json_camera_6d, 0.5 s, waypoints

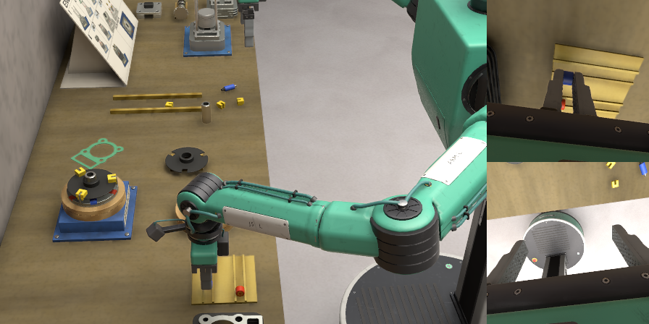R 8 -314 1725, 1 80 60, -8 -60 80, 110. L -72 230 1418, 0 80 60, -2 -60 80, 13. Camera 1082, -1 -80 -60
{"right": {"position": [0.008, -0.314, 1.725], "rotation": [-0.997, 0.056, -0.055, -0.077, -0.597, 0.798], "gripper": 0.110}, "left": {"position": [-0.072, 0.230, 1.418], "rotation": [-1.000, 0.013, -0.011, -0.017, -0.601, 0.799], "gripper": 0.013}}

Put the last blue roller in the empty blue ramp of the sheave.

{"right": {"position": [0.009, -0.314, 1.725], "rotation": [-0.997, 0.055, -0.055, -0.077, -0.597, 0.799], "gripper": 0.110}, "left": {"position": [-0.074, 0.132, 1.454], "rotation": [-0.856, -0.307, 0.416, 0.517, -0.514, 0.685], "gripper": 0.009}}
